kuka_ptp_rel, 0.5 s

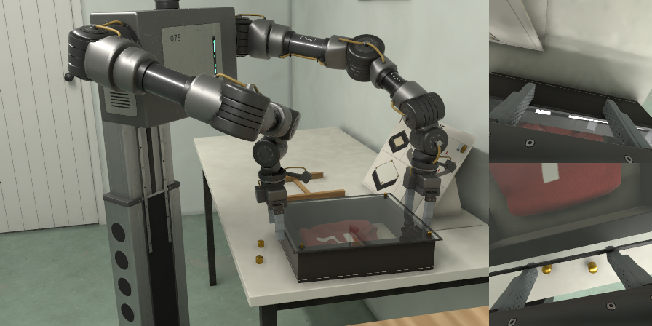R joints 75 -6 -110 101 -73 -21 -29, 355 32 80, 4 5 -100, 70 -71 -1, 96. L joints 83 20 -124 52 -56 21 -6, 623 297 79, -6 -7 -100, 71 -71 1, 96. Torso joints 853. Base. Camera 1066 -993 639, -59 75 -29, 79 61 -4

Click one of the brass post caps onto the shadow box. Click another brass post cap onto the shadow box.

R: PTP_REL {A1 1.21, A2 -0.04, A3 -1.93, A4 1.93, A5 1.55, A6 0.25, A7 1.90}
R: GRIP(93.1)
L: PTP_REL {A1 4.13, A2 2.20, A3 0.88, A4 4.77, A5 -2.78, A6 -1.34, A7 0.74}
L: GRIP(90.1)
